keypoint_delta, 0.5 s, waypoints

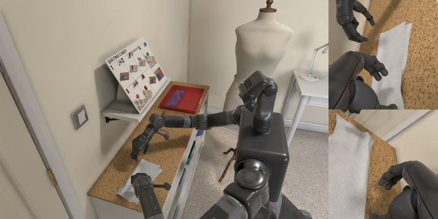R -161 886 888, -20 98 7, -69 -9 -72, 52, tips 15 14 124, 24 80 126, 6 80 126, -10 40 66, -21 39 60. L -133 885 656, -20 98 7, 9 9 -99, 52, tips 15 -13 124, 24 -81 125, 6 -80 125, -10 -40 66, -21 -39 59. Base. Camera 961, -2 55 84, 100 3 0

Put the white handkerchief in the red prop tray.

R438514410504497513552510470t500497500i500503500m500503500r500500500l500500500 L514513606495498487558511491t500503500i500497500m500497500r500500499l499500500 B500500500
